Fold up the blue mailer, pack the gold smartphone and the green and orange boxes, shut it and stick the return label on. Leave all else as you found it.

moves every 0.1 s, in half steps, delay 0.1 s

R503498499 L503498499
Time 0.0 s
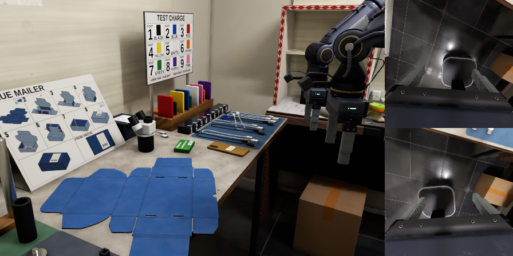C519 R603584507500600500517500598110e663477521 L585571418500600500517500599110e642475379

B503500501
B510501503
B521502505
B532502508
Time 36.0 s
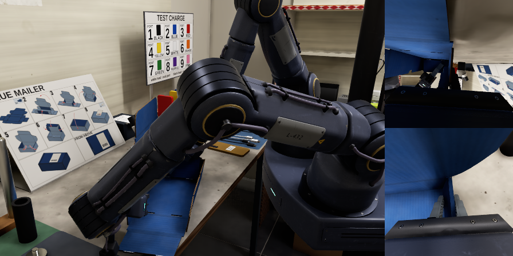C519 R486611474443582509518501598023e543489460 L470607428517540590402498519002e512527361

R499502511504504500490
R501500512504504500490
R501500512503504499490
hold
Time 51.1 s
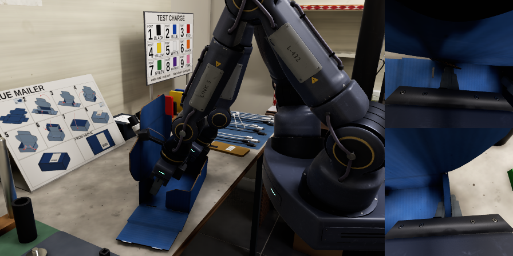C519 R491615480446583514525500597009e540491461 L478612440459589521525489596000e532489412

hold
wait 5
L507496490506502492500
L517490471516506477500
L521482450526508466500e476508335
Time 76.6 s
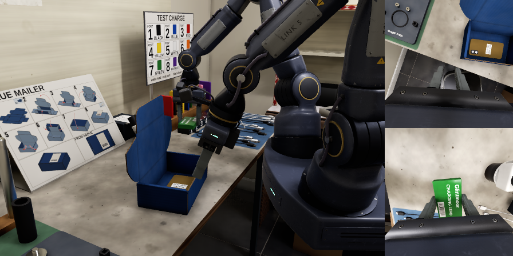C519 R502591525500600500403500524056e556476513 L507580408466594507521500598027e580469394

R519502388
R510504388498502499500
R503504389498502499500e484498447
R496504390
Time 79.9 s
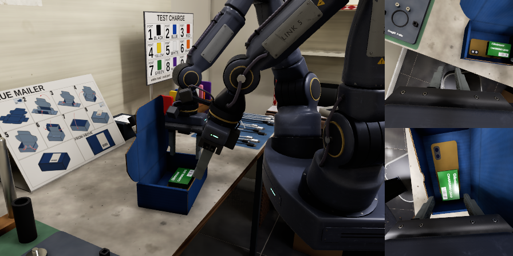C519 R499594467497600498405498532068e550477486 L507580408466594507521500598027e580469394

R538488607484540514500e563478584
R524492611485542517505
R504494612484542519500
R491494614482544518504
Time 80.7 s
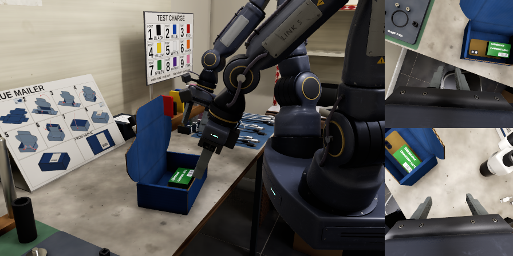C519 R503589510470594483437494578080e570473518 L507580408466594507521500598027e580469394

R469494619484546519500
R470494611484542519500
R482494570489526512500
R495496527
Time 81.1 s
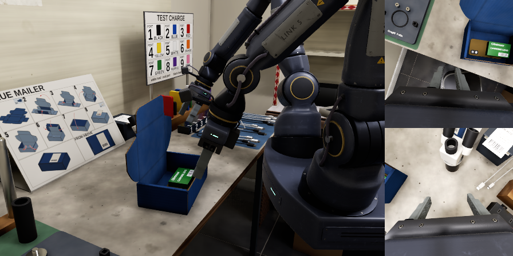C519 R495588537451586485470499595084e568476526 L507580408466594507521500598027e580469394

hold
R502498496
hold
R501498498500502500500
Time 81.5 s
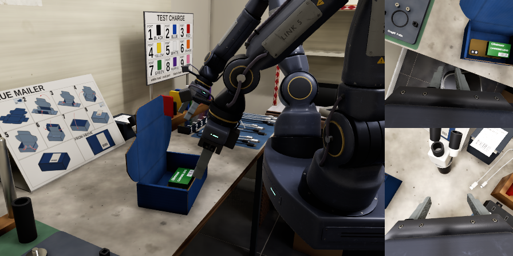C519 R494588540449585486474500597084e568477527 L507580408466594507521500598027e580469394

B500497497
B500489489
B499477477
B498465465
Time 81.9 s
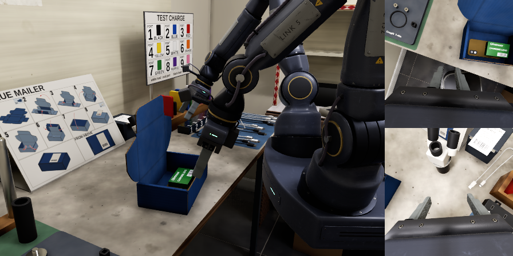C519 R495588541448585487476500597084e569477529 L507580409466594508522500598027e580469396

B497454454
B496446446
B495439439
B495435434
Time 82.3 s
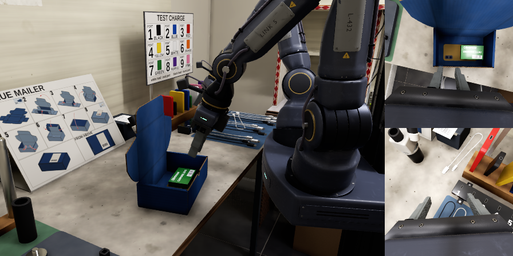C519 R510588573447585494489500599084e581476550 L505580441468594512534500594027e575469417

B495434434
B495434434
B495438437
B495442441
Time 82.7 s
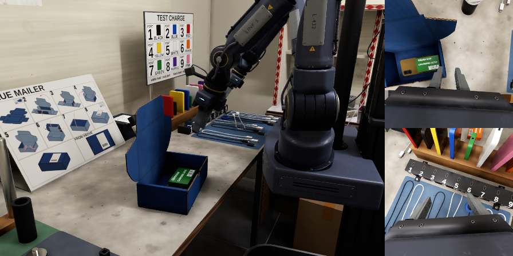C519 R540588616447585504507501600084e605476579 L509580487471594517552500586027e574469450

B496451451
B498461461
B499472472
R498498495 B499483483
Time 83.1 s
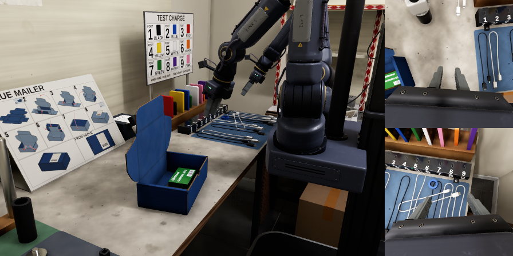C519 R569588644448585511522501597084e628476598 L519580521473594522564501577027e577469475

hold
hold
hold
hold
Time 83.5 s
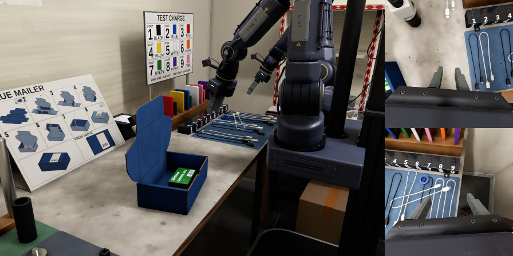C519 R575588649448585513525500597084e632476602 L521580527474594523566500575027e578469480

hold
hold
hold
L501496550505496507500
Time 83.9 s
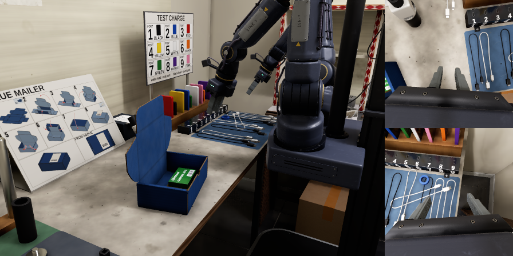C519 R575588649448585513525500597084e632477602 L521580528474594523566500575027e578469480

L501494604511494514500
L503494630511492517500
L502494632513492518500
L504494632513492518500
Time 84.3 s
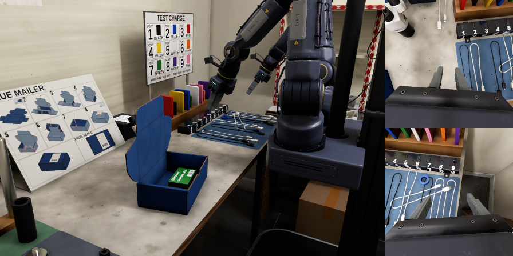C519 R574588649448585513525500597084e632477602 L521580541468591526564501577027e583470494

L503494630513492518500
L504492628513492518500
L502492629515492519500
L499492625513494518500
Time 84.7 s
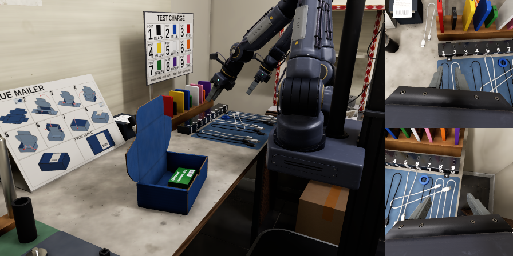C519 R575588649448585513525500597084e632476602 L522579572453583531558502582027e595479516

L495494623513494518500
L492494613512494515500
L491496605511494514500
L485496600511494514500
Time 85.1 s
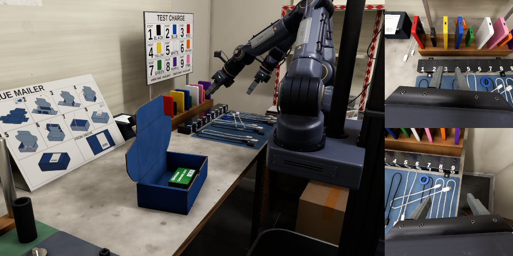C519 R575588649448585513525500597084e632476602 L521578598442574535553502585027e605494534

L484498597511494514500
L480498600511494514500
L479496597512496513500
L479498597512496513500
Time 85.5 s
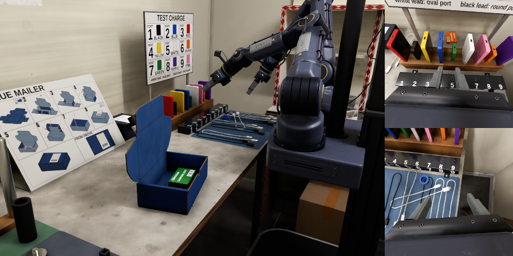C519 R575588649448585513525500597084e632476602 L517578619433565536549502587027e609511547

L480498591510496512500
L489500557
L497498519503500504500
L501494498
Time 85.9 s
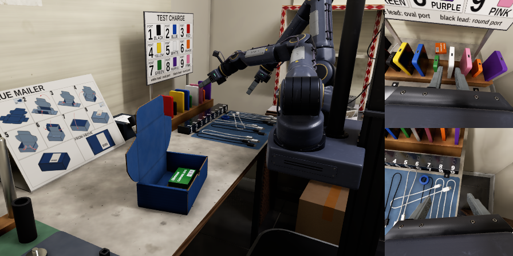C519 R575588649448585513525500597084e632476602 L514578636428558538546500589027e604527555

hold
L498498499
L487510509
L477522519
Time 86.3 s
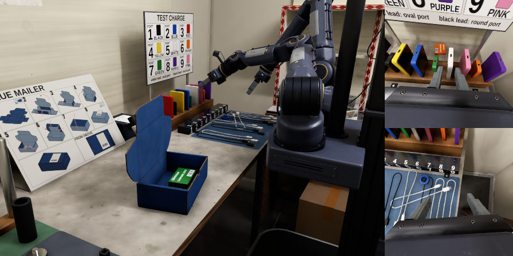C519 R575588649448585513525500597084e632476602 L514578637428557538546500589027e605527555

L467528521
L465528520
L462526517
L462528517
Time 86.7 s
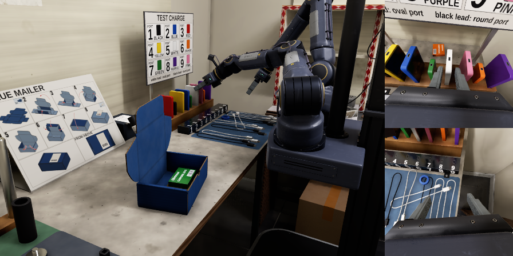C519 R575588649448585513525500597084e632476602 L508583641428558538546500589027e597533559

L461528518
L465528516
L480516508
hold
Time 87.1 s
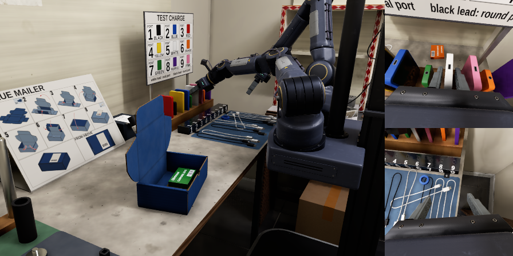C519 R574588649448585513525500597084e632476602 L499590646428558538546500589027e587540561

hold
L501496498500500500472
hold
hold
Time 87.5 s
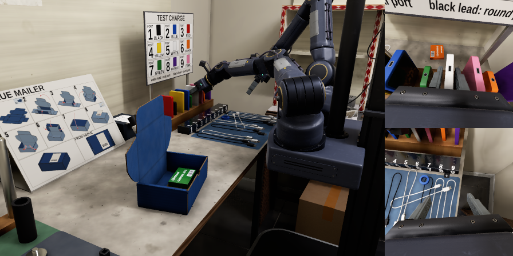C519 R575588649448585513525500597084e632476601 L498591646428558538546500589027e586541561

hold
hold
hold
hold
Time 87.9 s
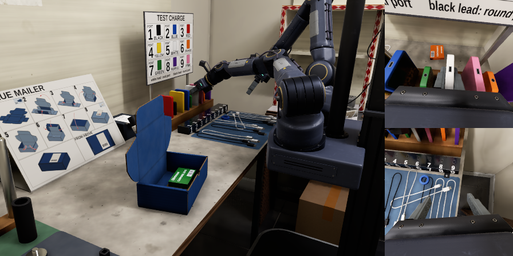C519 R575588649448585513525500597084e632476602 L498591646428558538546500589014e586541561

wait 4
L502496496
hold
hold
hold
L501478498
L501460498e502486496
L502448496
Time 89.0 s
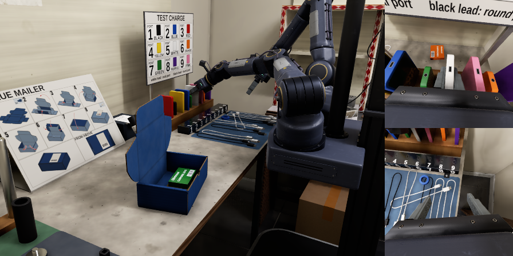C519 R574588649448585513525500597084e632476601 L498589646428558538546500589014e586540561

L502448496
L502452496
L499454497
L500470496
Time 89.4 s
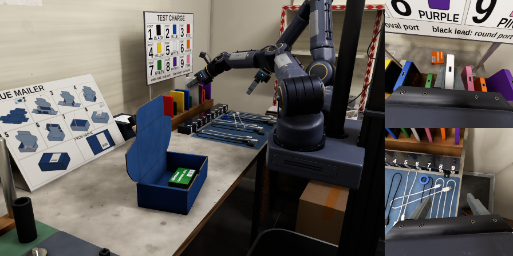C519 R575588649448585513525500597084e632476602 L498579646427558538546500589014e586535560

L500486496
hold
L501498498
L507498495
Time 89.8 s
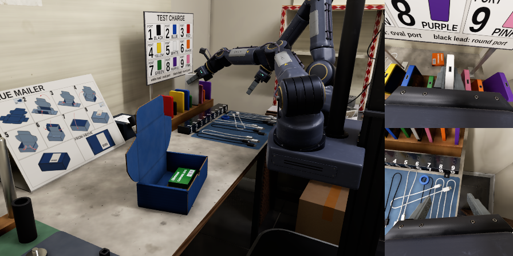C519 R575588649448585513525500597084e632476602 L498576646428558538546500589014e586533560

L536498478
L569496461
L586494454
R495494497 L585496447
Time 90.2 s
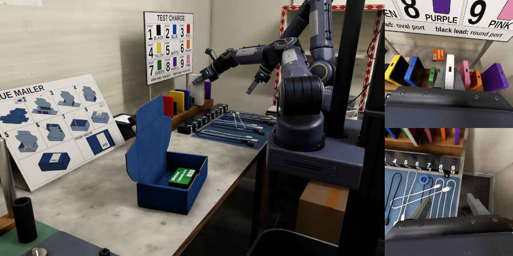C519 R575588649448585513525500597084e632476602 L508576641428557538547500588014e595530558

R461472498 L560498432500500500500
R425448498500500500497 L533498414
R406436495 L496498402
R404438494502500501500 L469498399
